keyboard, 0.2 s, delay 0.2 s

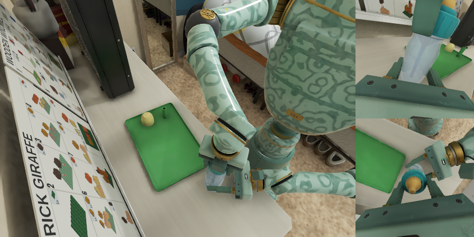R 109 551 225, 2 100 3, 92 -1 -38, 56. L 102 643 225, -97 19 11, 12 2 99, 57. Base. Camera 692, -1 81 59, 100 1 0

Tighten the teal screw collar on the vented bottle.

R> e21 x10 L> x10
